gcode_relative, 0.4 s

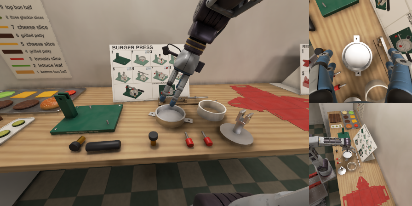R 662 -38 117, 22 27 -94, 78 -62 0, 126, tips 18 -74 147, 18 74 147, -18 74 147, -18 -74 147. Base. Head -21 31. Camera 332 158 291, 80 -31 -51, -36 -93 0

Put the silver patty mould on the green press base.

G91 G1 X-7.8 Y1.9 Z-22.6 A0.0 B0.0 C0.5 S126.1
